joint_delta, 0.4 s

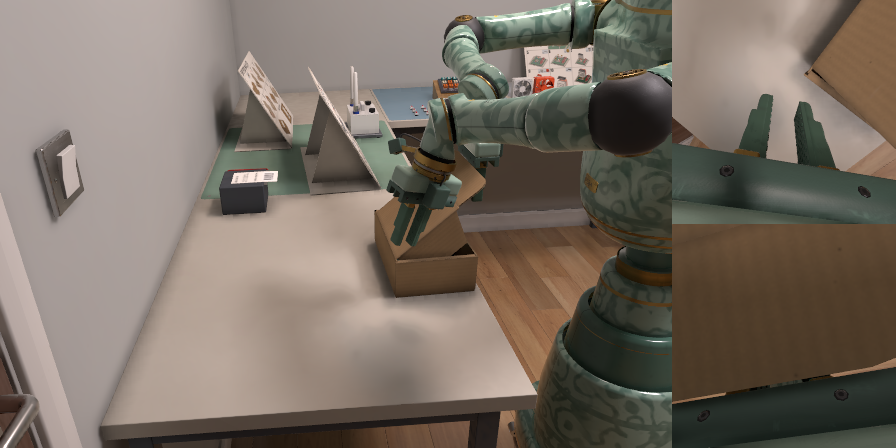R joints 92 13 -101 105 111 -96 115, 381 2 933, 0 0 -100, 14 -99 0, 22. L joints 92 42 -101 102 89 -84 29, 536 207 938, 32 3 -95, -83 -47 -30, 22. Torso joints 348. Base. Camera 607 1050 1370, 5 -90 -43, -100 -4 -4

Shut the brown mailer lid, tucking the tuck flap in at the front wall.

R499501500499500500499500 L491391515361562486297500
